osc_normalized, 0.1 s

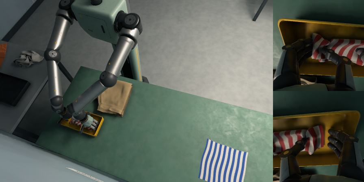R 650 -64 23, 0 -1 -100, 11 -99 1, 59, tips 0 -42 145, 23 35 146, 0 35 146, -23 34 146. L 629 100 21, 0 0 -100, 11 -99 0, 23, tips 0 17 140, 23 -24 145, 0 -24 145, -23 -26 145. Base. Camera 782 695 1280, -38 -29 -88, -44 89 -10

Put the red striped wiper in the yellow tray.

[0.000, 0.000, 0.000, 0.000, 0.000, 0.000, 0.13, 0.000, 0.012, 0.002, 0.000, 0.000, 0.000, 0.000, 0.000, 0.000, 0.000, 0.000, 0.000, 0.000, 0.000, 0.000, 0.000, 0.000, 0.000, 0.79, 0.000, 0.028, 0.019, 0.000, 0.000, 0.006, 0.000, 0.000, 0.000, 0.000, 0.000, 0.000, 0.000, 0.000, 0.000]
